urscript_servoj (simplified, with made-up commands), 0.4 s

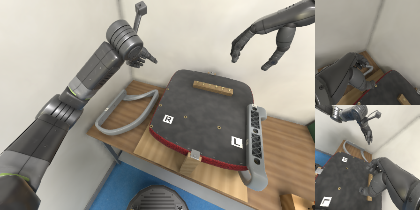R joints 101 64 -60 104 112 -90 -6, 393 -259 541, 0 1 -100, 59 81 0, 61, tips 15 9 124, 21 84 125, 4 84 125, -13 85 122, -28 87 109. L joints 69 17 -47 104 28 -102 119, 569 37 451, 45 -59 -67, -66 -72 19, 54, tips 15 -13 124, 21 -82 125, 4 -82 125, -13 -81 121, -27 -84 109. Torso joints 367. Base. Head 0 48. Camera 74 -1 717, 66 0 -75, 0 -100 0
right: servoj([1.7671, 1.1244, -1.0397, 1.8115, 1.9472, -1.5774, -0.0962])
right: rq_move(94)
right: set_thumb([0.015, 0.009, 0.124])
right: set_index([0.021, 0.084, 0.125])
right: set_middle([0.004, 0.084, 0.125])
right: set_ring([-0.013, 0.085, 0.122])
right: set_little([-0.028, 0.087, 0.109])
left: servoj([1.2075, 0.2996, -0.8201, 1.8065, 0.4822, -1.7778, 2.0828])
left: rq_move(111)
left: set_thumb([0.015, -0.013, 0.124])
left: set_index([0.021, -0.082, 0.125])
left: set_middle([0.004, -0.082, 0.125])
left: set_ring([-0.013, -0.081, 0.121])
left: set_little([-0.027, -0.084, 0.109])
set_torso([0.367])
set_base([0.000, 0.000, 0.0000])
set_head([0.0001, 0.8392])

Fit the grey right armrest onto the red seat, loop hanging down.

right: servoj([1.7658, 1.1255, -1.0396, 1.8107, 1.9469, -1.5761, -0.0983])
right: rq_move(93)
right: set_ring([-0.013, 0.084, 0.122])
left: servoj([1.2082, 0.2978, -0.8216, 1.8041, 0.4809, -1.7777, 2.0829])
left: set_thumb([0.016, -0.013, 0.124])
left: set_little([-0.027, -0.084, 0.110])
set_base([-0.007, 0.050, 0.1640])
